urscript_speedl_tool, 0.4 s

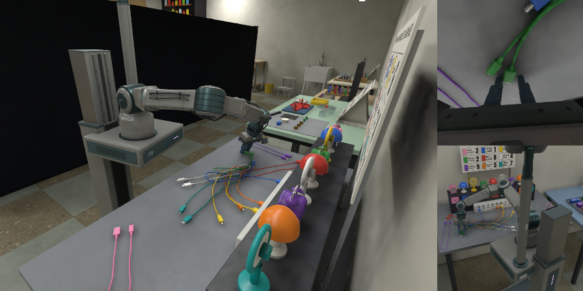R 159 511 1056, -20 94 28, -81 -1 -58, 27. Camera 526, 2 42 91, 100 -4 0

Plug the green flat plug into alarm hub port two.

speedl(in_tool([0.025, 0.008, -0.009, 0.24, 0.01, 0.64]), a=5)
rq_move(202)
